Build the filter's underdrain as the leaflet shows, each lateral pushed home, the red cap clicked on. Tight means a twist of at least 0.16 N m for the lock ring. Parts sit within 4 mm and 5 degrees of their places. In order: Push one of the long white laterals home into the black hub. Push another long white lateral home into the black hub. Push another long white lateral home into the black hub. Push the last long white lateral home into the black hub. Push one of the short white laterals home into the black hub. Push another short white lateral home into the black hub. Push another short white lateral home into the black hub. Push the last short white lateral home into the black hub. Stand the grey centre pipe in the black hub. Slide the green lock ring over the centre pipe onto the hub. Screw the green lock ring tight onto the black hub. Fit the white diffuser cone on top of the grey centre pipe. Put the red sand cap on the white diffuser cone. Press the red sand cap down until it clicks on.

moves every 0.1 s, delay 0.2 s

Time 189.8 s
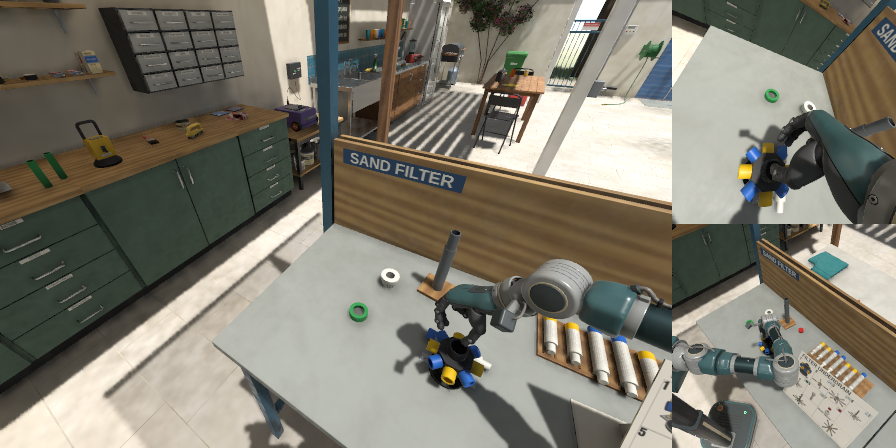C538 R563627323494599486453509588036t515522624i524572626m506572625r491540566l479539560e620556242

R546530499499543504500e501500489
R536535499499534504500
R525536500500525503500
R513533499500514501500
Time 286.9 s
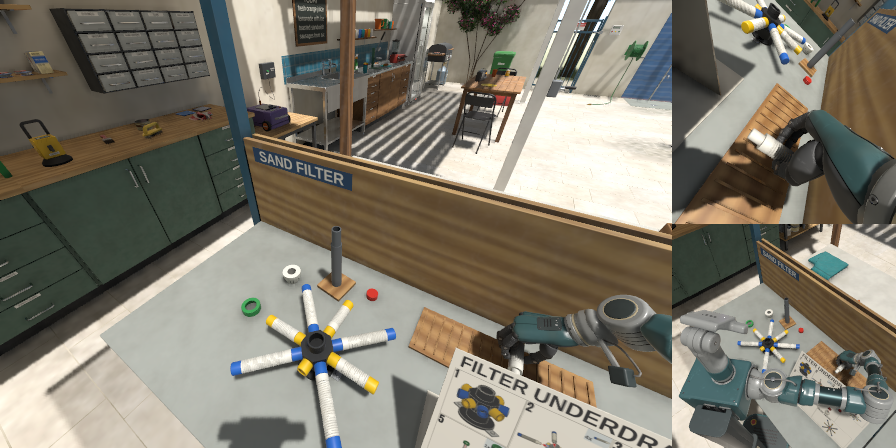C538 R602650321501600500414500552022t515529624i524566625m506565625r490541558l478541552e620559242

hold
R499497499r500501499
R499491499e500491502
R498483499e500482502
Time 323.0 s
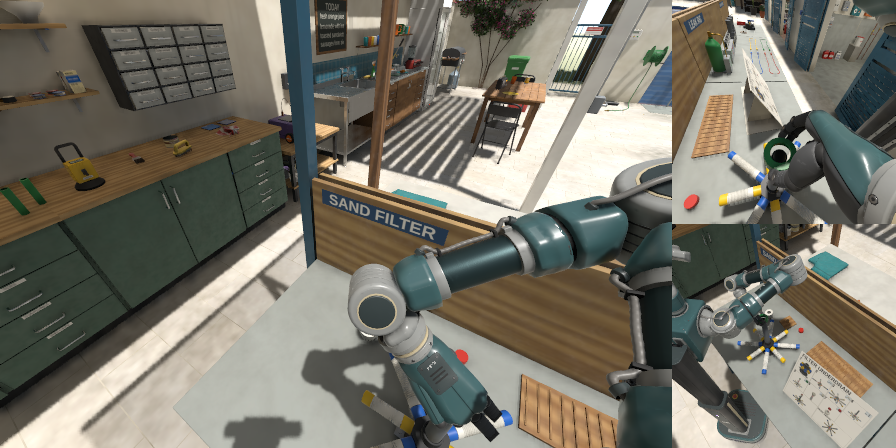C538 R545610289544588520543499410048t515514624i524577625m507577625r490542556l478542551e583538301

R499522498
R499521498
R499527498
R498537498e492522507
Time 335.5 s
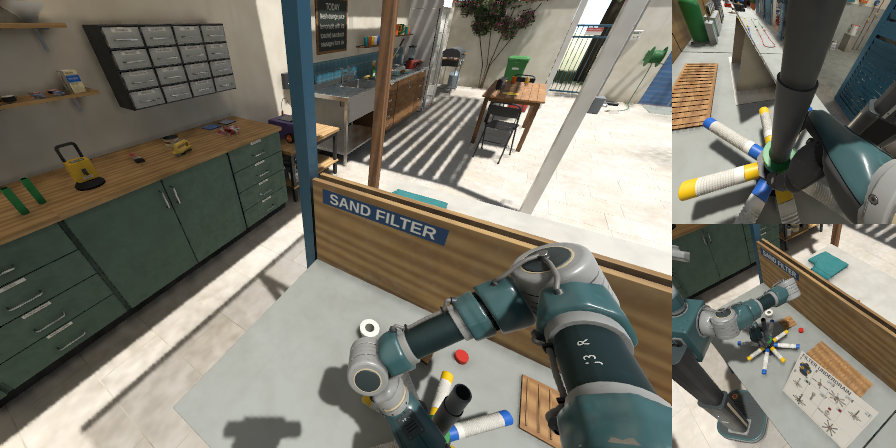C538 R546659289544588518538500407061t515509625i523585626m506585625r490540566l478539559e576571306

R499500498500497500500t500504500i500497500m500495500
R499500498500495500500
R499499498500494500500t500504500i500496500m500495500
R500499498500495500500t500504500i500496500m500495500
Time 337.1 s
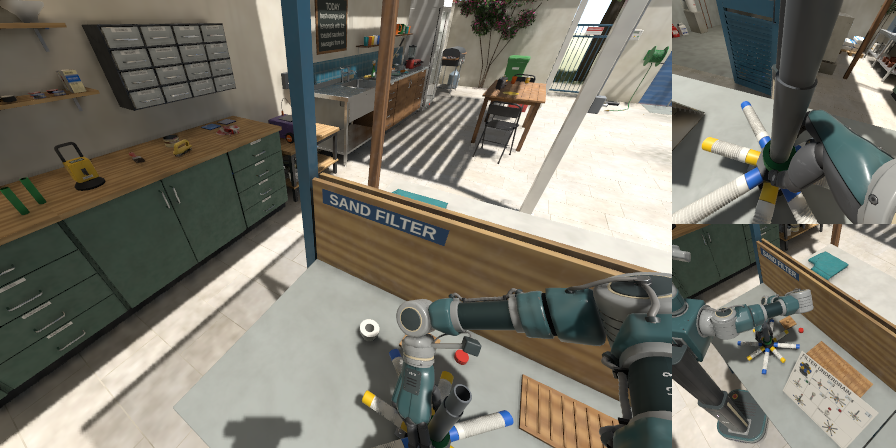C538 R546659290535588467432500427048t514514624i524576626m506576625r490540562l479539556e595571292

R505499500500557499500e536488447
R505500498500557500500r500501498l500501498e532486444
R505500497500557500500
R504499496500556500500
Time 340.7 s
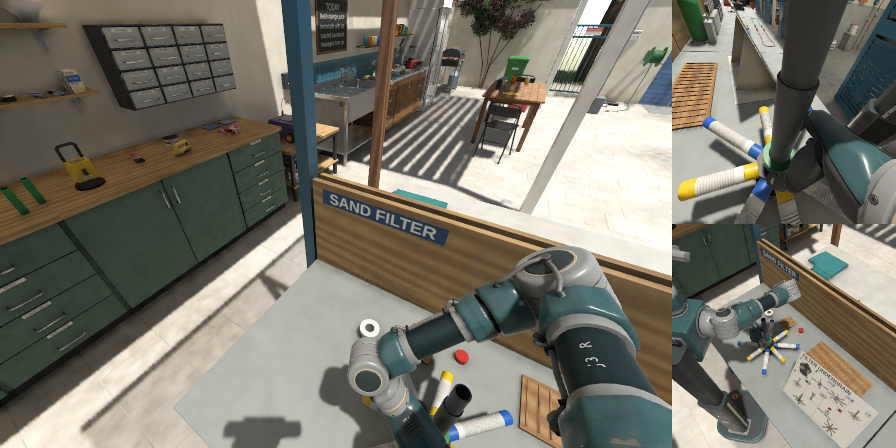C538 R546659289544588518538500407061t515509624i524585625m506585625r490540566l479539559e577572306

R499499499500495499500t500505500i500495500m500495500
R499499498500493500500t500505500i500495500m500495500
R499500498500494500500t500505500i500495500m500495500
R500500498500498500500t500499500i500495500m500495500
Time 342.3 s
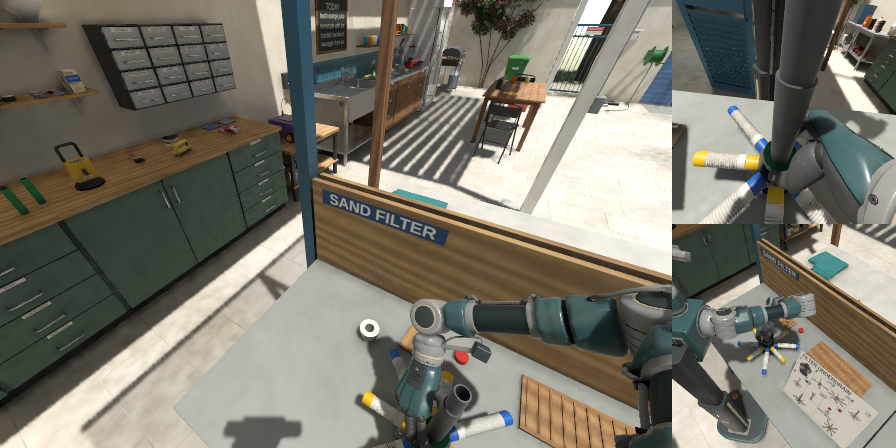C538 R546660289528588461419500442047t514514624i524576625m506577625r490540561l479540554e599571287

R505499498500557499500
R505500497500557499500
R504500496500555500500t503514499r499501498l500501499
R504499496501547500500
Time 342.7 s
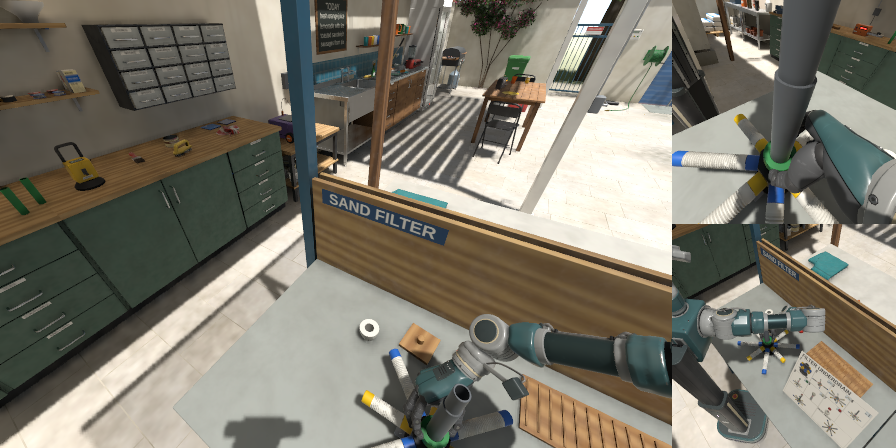C538 R546659290492588453402500517047t514514624i524576625m507577625r491541558l479540552e613567267

R503499495500536499500
R501499496500521499500
Ri499490499r500501499l500501499
hold
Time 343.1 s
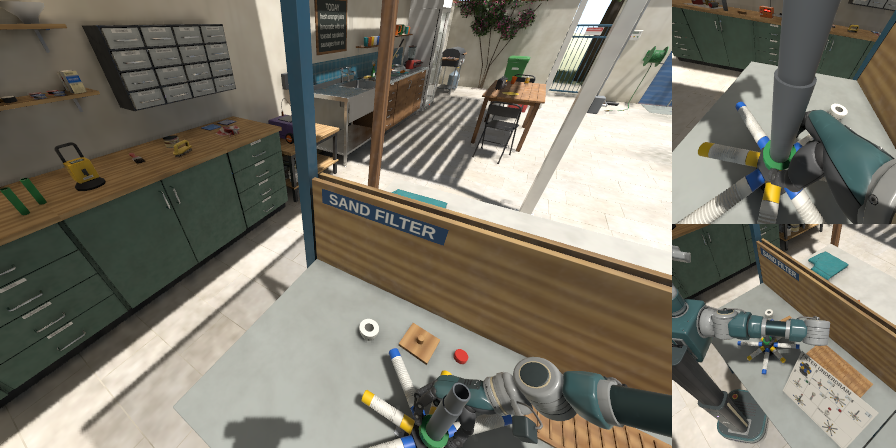C538 R547660290467588466429500570047t515515624i524577625m507578625r490542556l479541551e619561249

hold
R499499497500501500500t501507499i499495499m500495499
R499499496500502500500t499500500i500500499m499500500r500499500l500499501
R498499497500500500500t500499500i500501500m500501500
R498500497500495500500t500498500i500501500m500501500
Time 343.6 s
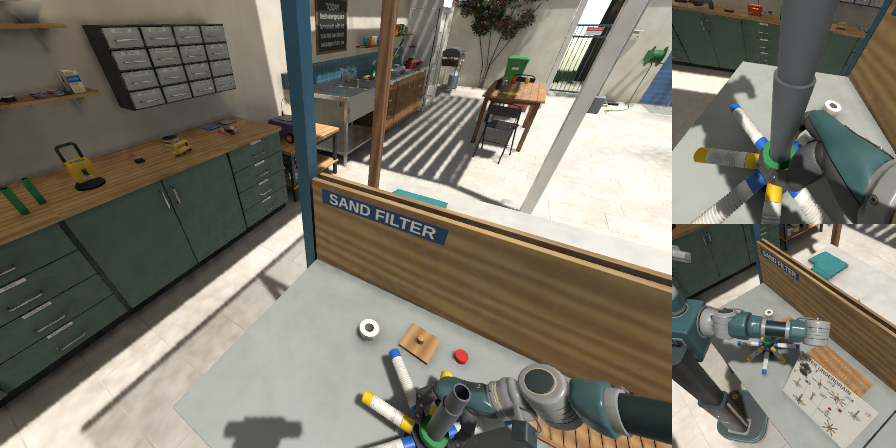C538 R547660290465588467432500573048t516514624i524577626m507578625r490543555l478542550e620560247

R497500498500485500500t500498500i500501500m500501500
R496499499500474500500t500497500i500502500m500502500
R494499500500461500500t500495500i499505500m500506500r500500503l501499502e490512536
R493500501500451500500t500497500i499505500m500506499r500499503l501499505
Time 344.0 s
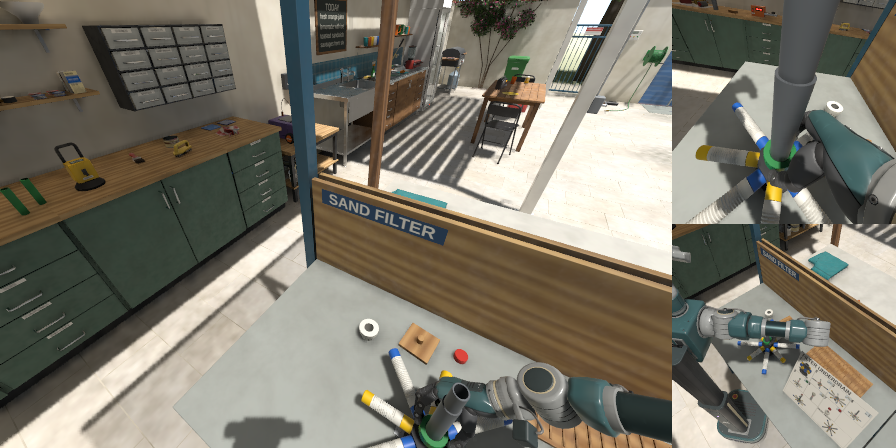C538 R547660290467588465427500568053t515513624i524580625m506580626r490542556l478541551e619561249

R493499501500445500500i499503500m500504499r500499507l501499505
R494500499500444500500m500500499
R494499498500444500500m500499500r500500503e468512554
R494499496500444500500r500500502l500500502e464508553
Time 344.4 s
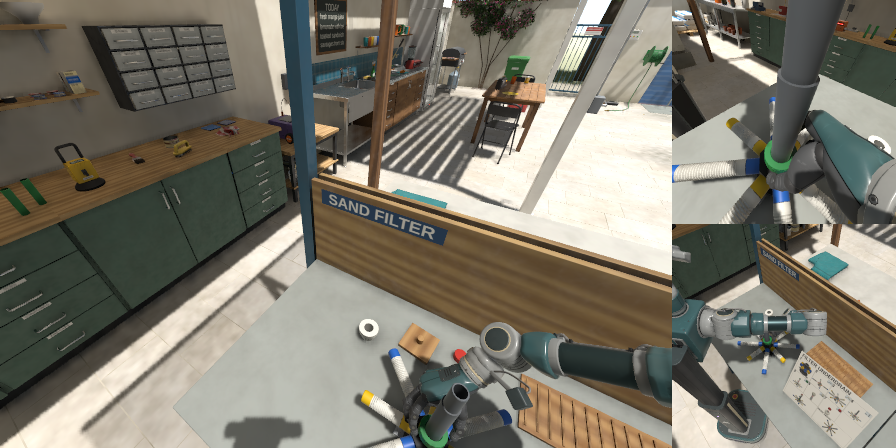C538 R546660290494588453401500512062t515509624i524585625m506586625r490541560l478540555e613567266

R494499495500444500500r500500502e462505549
R495500494500444500500r500500502l500500502
R496500494500444500500r500500502
R497500493500444500500e462505532
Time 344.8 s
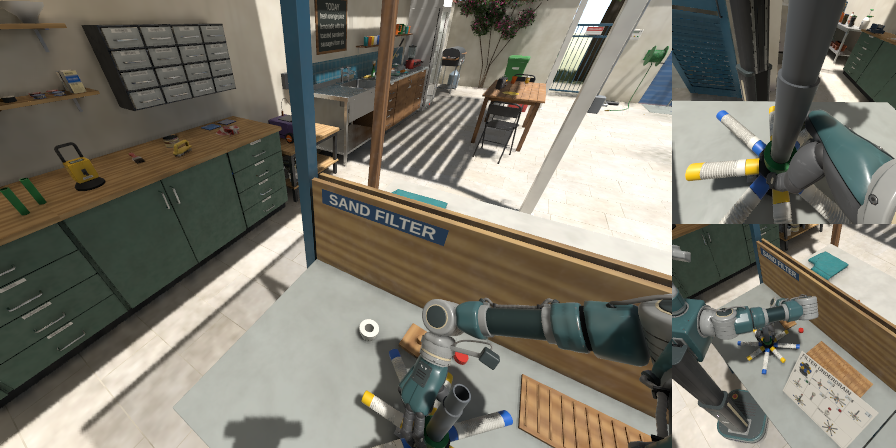C538 R546660290529588462421500439062t515509624i523585625m506586625r490540564l478539558e600571286

R498499493500444500500e463500529
R499499493500447500500e465501524
R499499494500455500500e472502517
R500500495500466500500e480502511
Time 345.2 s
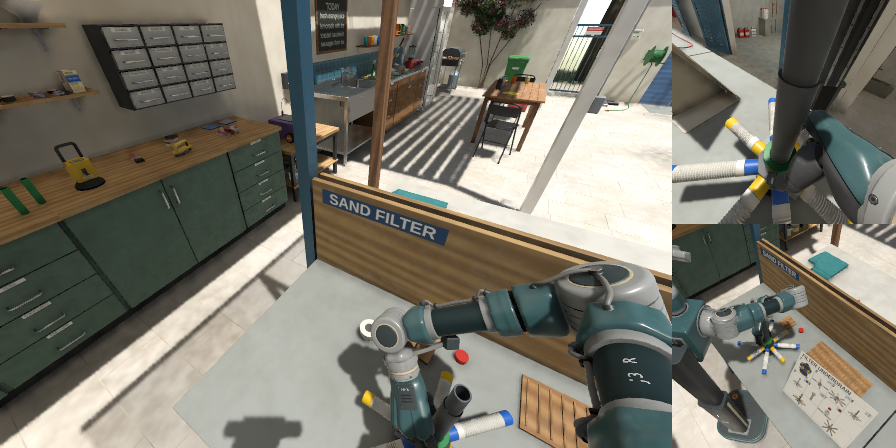C538 R546660289547588494488500401061t515509624i523585625m506585625r490540566l478539559e585572300

R500499497500481500500e489500506
hold
hold
hold
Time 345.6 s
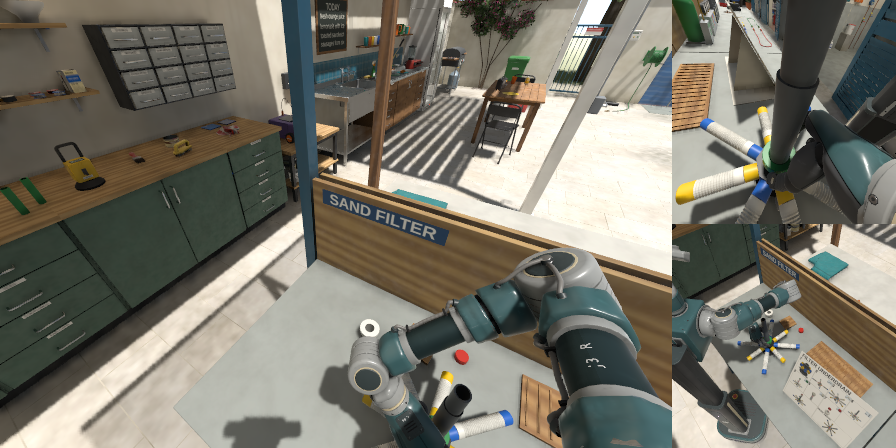C538 R546660289544588517537500407061t515509624i523585625m506585625r490540566l478539559e577573306

R499500498500498500500t500505500i500495500m500495500
R499500498500495500500
R499500498500493500500t500505500i500495500m500495500
R499500498500494500500t500499500i500495500m500495500
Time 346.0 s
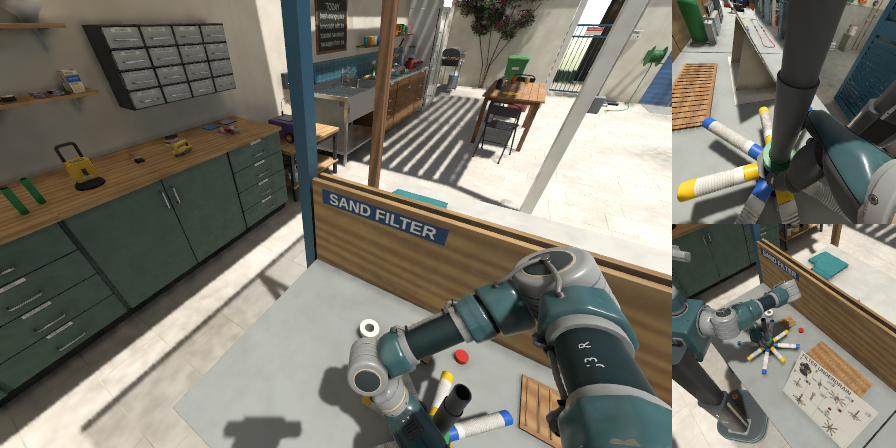C538 R546660289544588518538500408059t515510624i523584625m506584625r490540566l478539559e576573306

Ri500495500m500495500
R499499499500503500500i500495500m500495500
R499499500501514500500i500495500m500495500
R499500502501526500500i500501500m500499500
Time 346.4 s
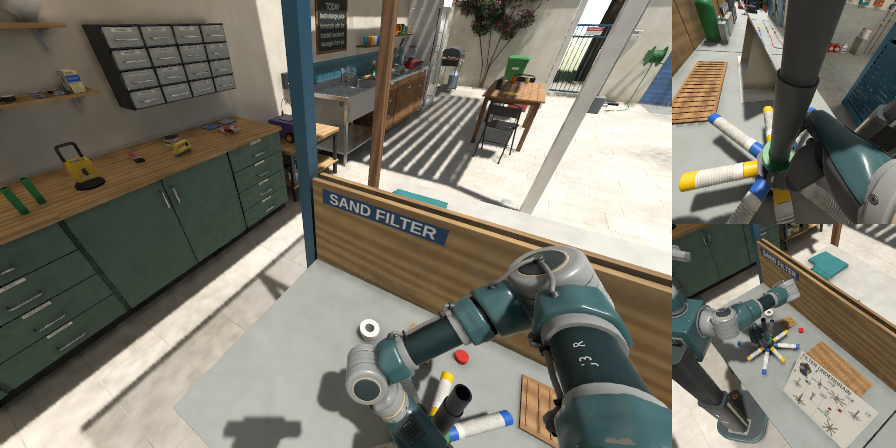C538 R546660288543588521545500411052t515510624i523577625m506577625r490540566l478539559e575573306

R498500504500540500500t500506500i500498500m500498500
R498500505500550500500t501512499i500496499m500496499r500500497l501500498e529497482
R499500505500556500500t501516499i499492499m500493498e535496476
R501500504500557499500t501514499r500500497l501500497e538497471
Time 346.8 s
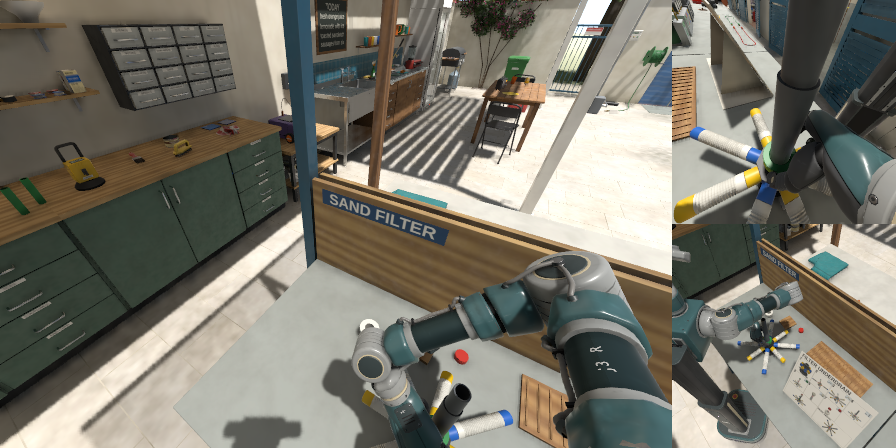C538 R546660289547588507514500401051t515510624i524576626m506576625r490540566l478539559e581573303

R502500504500557500500t501515499i499490499m499491498r500500497e540498465
R503500503500557500500t502514498r500500497l500500498e541495460
R504500502500557500500i499490498r500500497l500500498
R505500501500557499500r500500497l500501498
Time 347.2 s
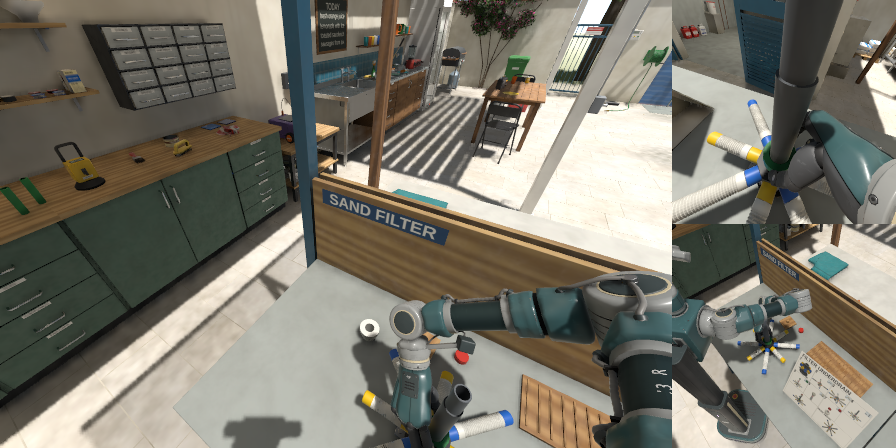C538 R546660289538588471440500420047t514513625i524576626m506576625r490540562l479539556e595572292

R505500500500557499500
R505499499500557500500r500501497l500501498
R506499497500557500500
R505499496500556499500
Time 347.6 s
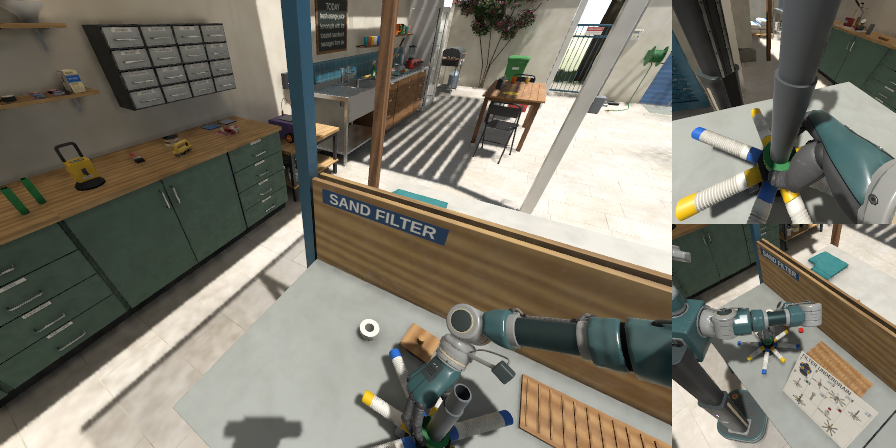C538 R546660290506588452401500487047t514513624i524576625m506576625r490540559l479540554e610569272

R504499496500548499500r499501499l500501499
R503499495500536500500
R502500496500520500500
Rm500490497r500502499l500500499
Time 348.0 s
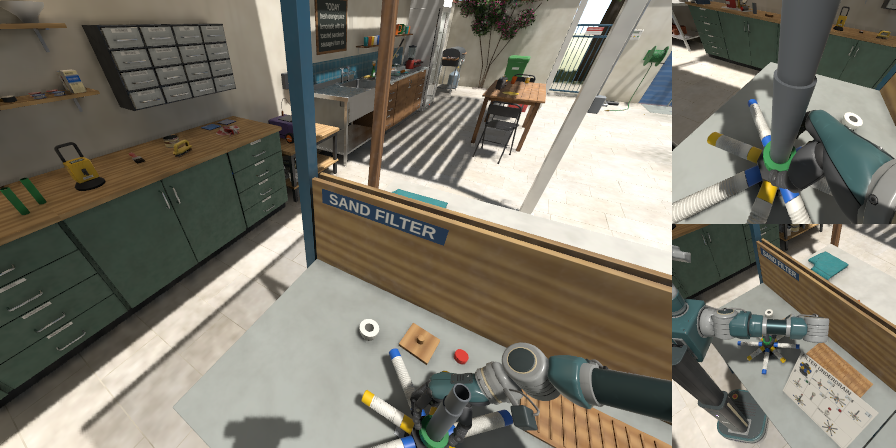C538 R547660290472588461419500558047t514514624i524576625m506576626r490541557l478541552e618562252

hold
hold
R500499496500502499500t501507499i499495499m500495499r500499500
R499499496500503499500t499500500i499500500m500500501l500500501
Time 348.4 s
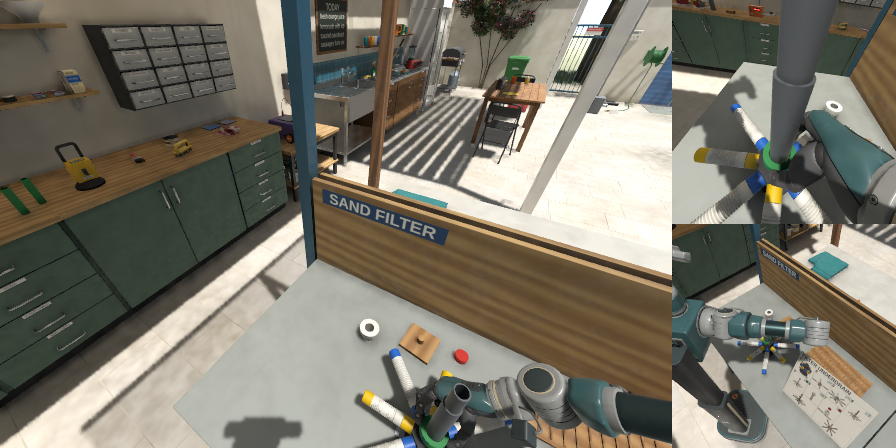C538 R547660290465588467431500572047t515514624i524576625m506576625r490543556l478542551e620561247

R499499496500500500500t500499500i500501500m500501500
R499499497500495500500t500498500i500501500m500501500
R498500498500485500500t500498500i500501500m500501499
R496500499500474500500t500497500i500501500m500501500
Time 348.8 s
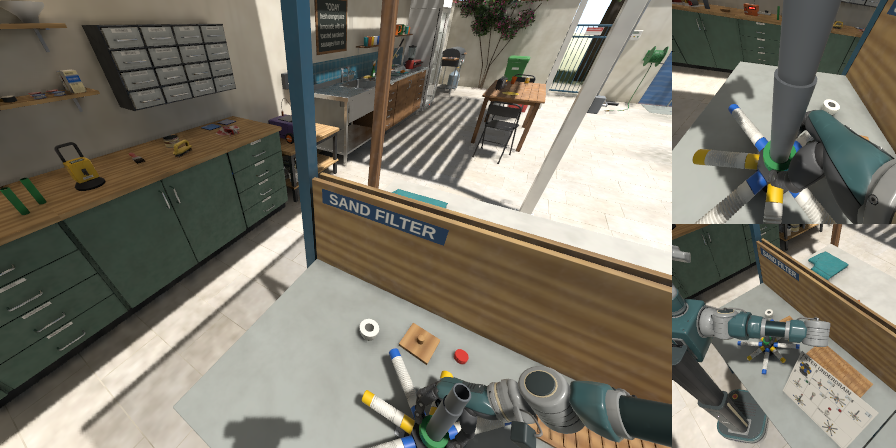C538 R547660290465588468433500574050t514513624i523578626m506578626r490542556l478542551e620560247

R494500499500460500500t500495500i500506500m500507499r500499502l501499502e490513536
R493499499500450500500t500497500m500507499r500498506e483515549
R493499501500445500500r500499505l501498505e477515556
R493500499500444500500t501500500i500500499m500501500l500499504e472515556
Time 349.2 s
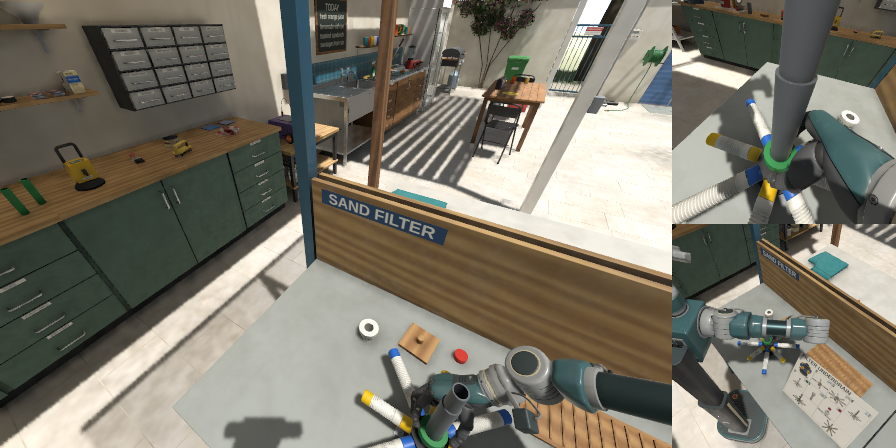C538 R547660290477588458412500548057t514510624i524582626m506582626r490542556l478541552e617564255

R494500498500444500500m500499500r500500502l500500503e468512554
R494499496500444500500i500499500r500500502l500500502
R494499495500444500500m500499500r500500502
R495499494500444500500r500500502l501500502e461508542
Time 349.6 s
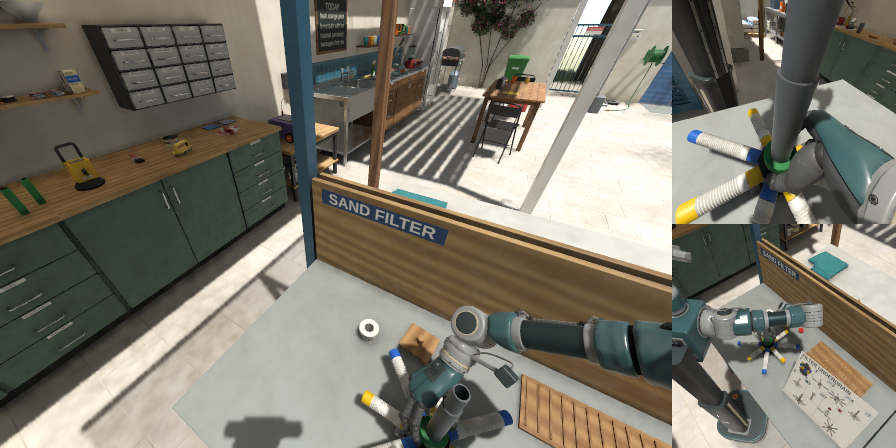C538 R546660290512588454404500474062t515508624i524585625m506586625r490541562l478540557e607569276

R496500494500444500500r500500502e461504538
R497500493500444500500r500500502l501500501e462503533
R498500493500444500500l500499501e464502528
R499499493500447500500e466502523
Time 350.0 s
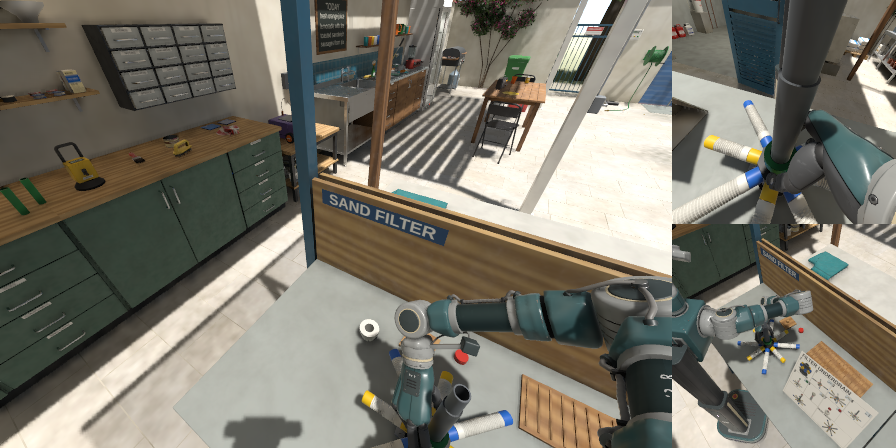C538 R546660289541588476450500413062t515508624i524585625m506585625r490540564l479540559e593572294

R499499494500455500500e474501517
R500499495500466500500e480500512
R500500497500481500500e490500506
R499500498500493500500
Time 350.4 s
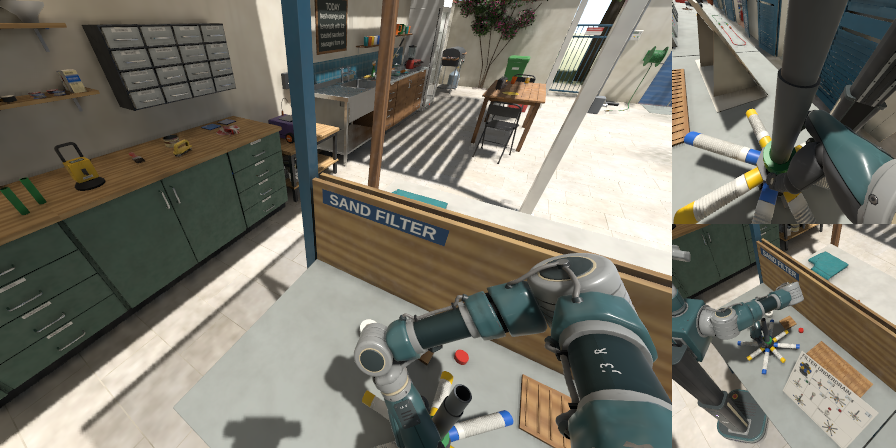C538 R546660289547588510521500402062t515508624i524585625m506585625r490540566l478539560e580573304

R499500498
hold
hold
R499499499500498500500t500506500i500495500m500495500
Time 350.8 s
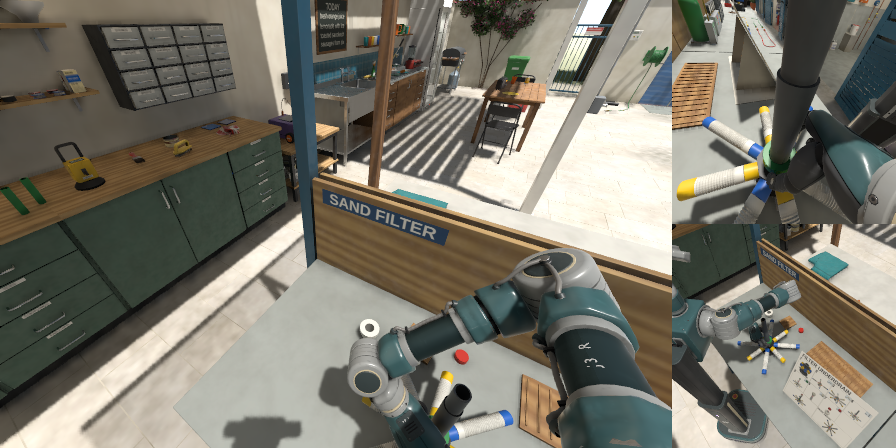C538 R546660289544588518538500407062t515508624i524585625m506585625r490540566l478539560e577573305

R499500499500495500500
R499500498500493500500i500495500m500495500
R499500498500494500500t500499500i500495500m500495500
R500499498500498500500i500495500m500495500
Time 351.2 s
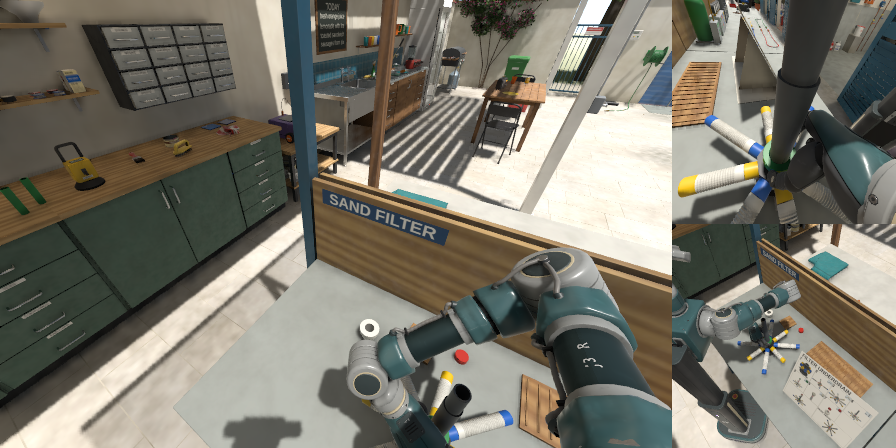C538 R546660289543588520542500409054t515512624i524580625m506581625r490540566l478539560e576573306

R500499499500503500500i500495500m500495500
R499499500500514500500i500501500m500496500
R498500502500526499500i500501500m500499500
R498500503500540499500t500507500i500497500m500499500l500500499
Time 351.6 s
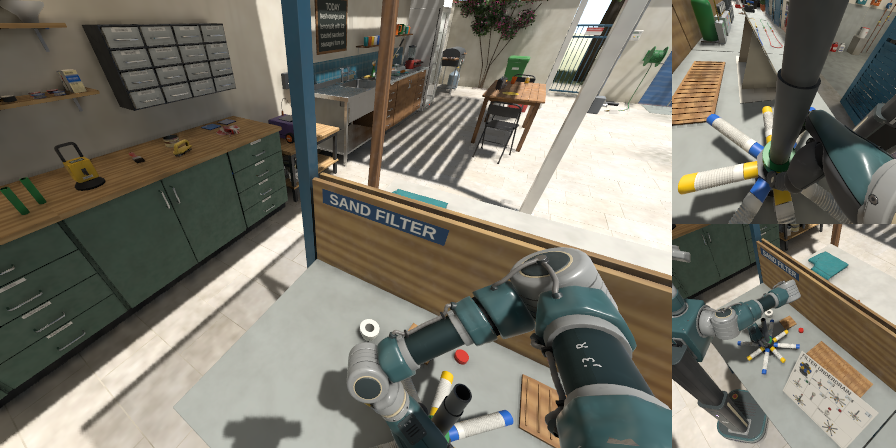C538 R546660289543588520542500409051t515510624i524576626m506576625r490540566l478539560e576573306

R498500504500550500500t501513499i500493499m500495499r500500497l501500497e530498481
R499500504501556500500t501516499i499491499m500493498e535496476
R501500504501557500500m500493498r500500497l501501497e538495471
R502500503500557500500t502515499i499491499m500491498r500500497l501501497
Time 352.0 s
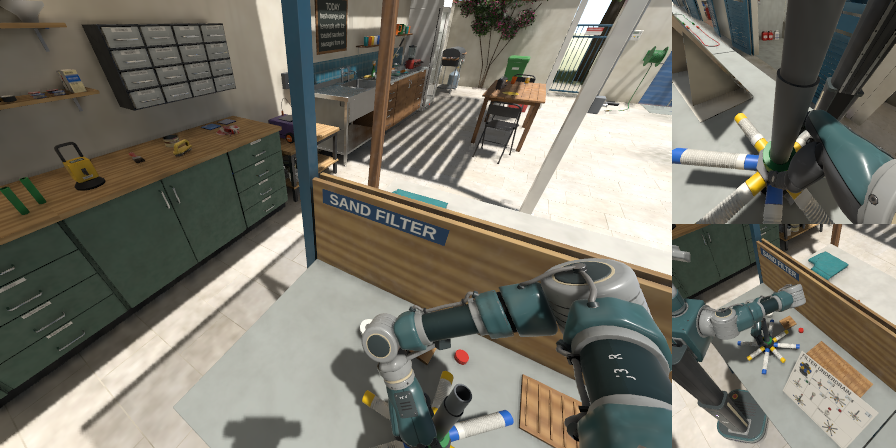C538 R546660289547588492485499401048t514513624i524576626m506576625r490540564l479539558e584573301

R503500503500557500500t502515498
R504500502500557500500i499491498m500492498r500500497l500500498
R505501501500557500500e538491451
R505501500500557500500t503515498r500501497l500500498e534487450
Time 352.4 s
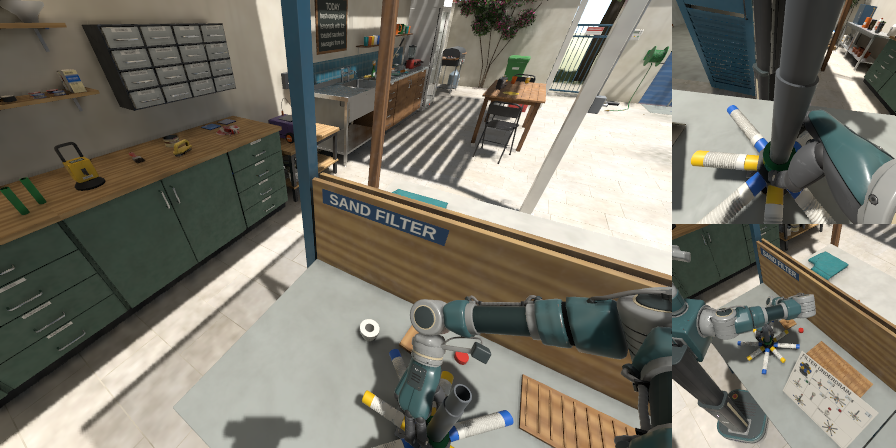C538 R546660290528588461419500442047t514513624i524576626m506575625r490540561l479540555e599572287

R505500499500557499500
R505500497500557499500
R505500496500556500500r500501498l500501499
R504500495500548500500
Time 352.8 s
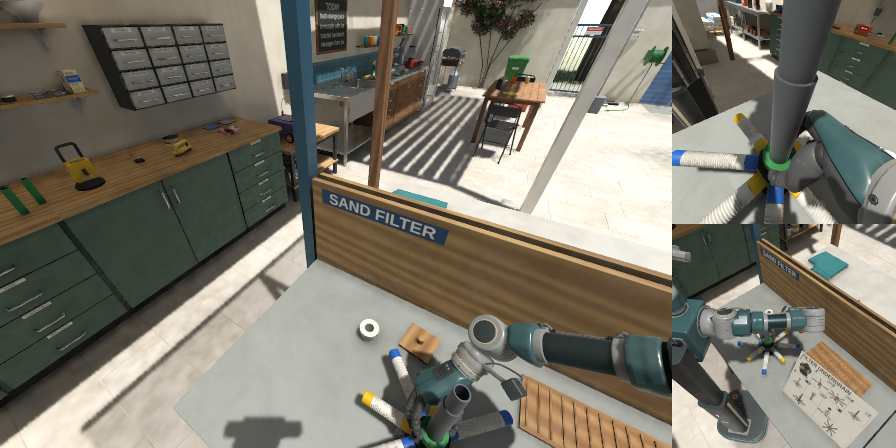C538 R546660290492588453401500517047t515513624i524576625m506576625r490541558l479540553e613567267

R503500495500536500500
R501500496500520500500i499489499m500491498r499501499l500501499
R500500496
R499500496500501499500
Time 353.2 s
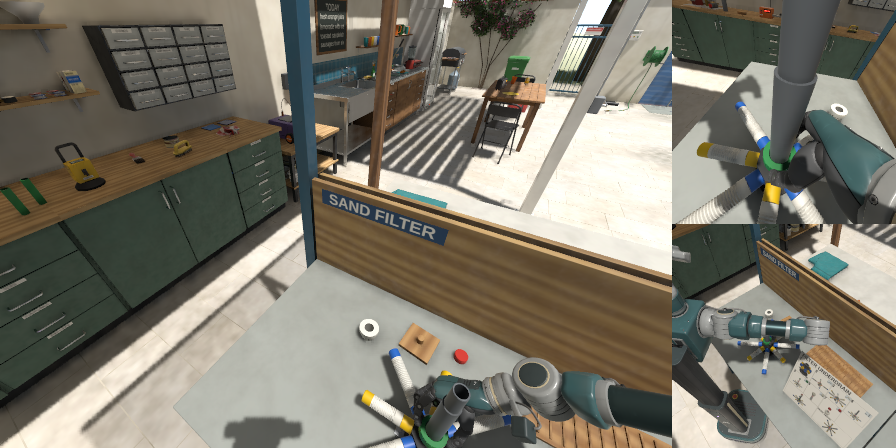C538 R547660291466588466429500570047t515514624i524576625m506576625r490542556l478541552e619562250

R499500496
hold
hold
R499500496499501500500t501507499i499495499m500495499
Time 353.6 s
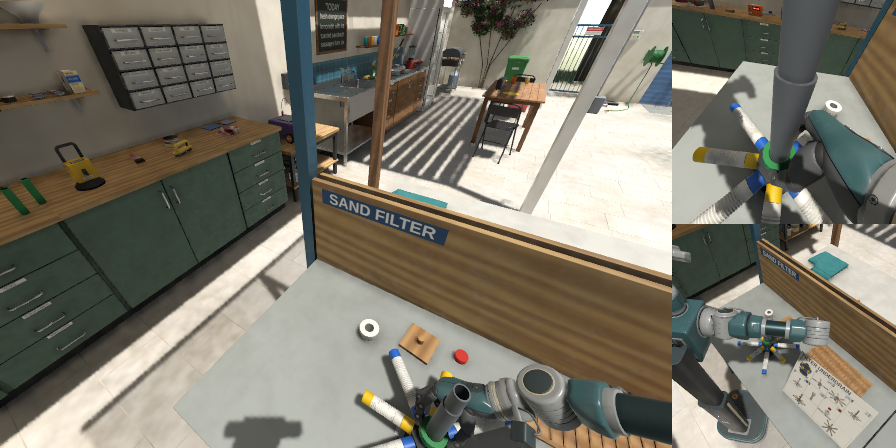C538 R547660290466588467431500572047t515514624i525576626m507576625r490543556l478542551e619561248

R499500496499502500500t501500500i500499500m500499500
R499500496500500500500t500499500i500501500m500501500
R499500497500496500500t500498500i500501500m500501500
R497500498500486500500t500498500i500502500m500502500
R495500499500474500500t500497500i500502500m500502500
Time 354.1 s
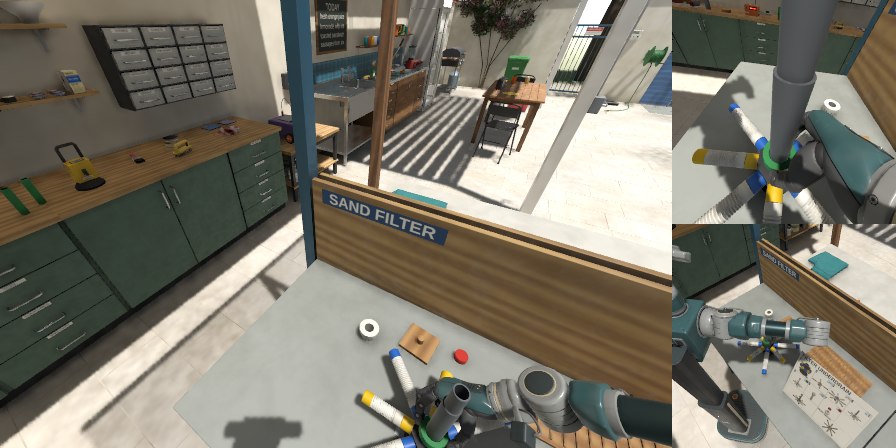C538 R547660290465588468432500574050t515513624i525578626m507578626r490543556l478542551e619560247

R494500499500460500500t500495500i499508499m500507499r500500503l500499503
R494499500500450500500t500497500i499506499m500507499r500499504e484516546
R493499500500445500500t500499500i499503500m499504500r500498507l501498506e478514554
R493499500500444500500m499500500e472514556
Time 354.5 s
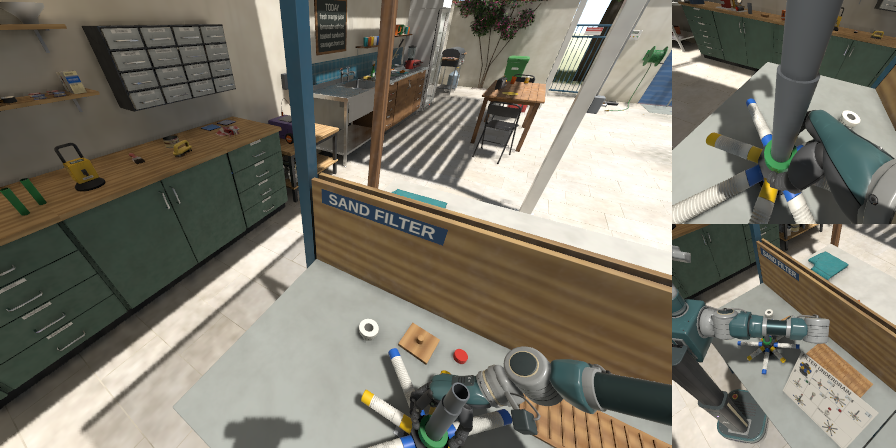C538 R546660290477588458412500548057t515510624i525582626m507582626r490542556l478541552e617564255

R493500498500444500500i500499500r500500504l500500503e468512554
R494500496500444500500m500499500r500500502l500500502
R495499495501444500500r500500502
R495499494500444500500e462508541
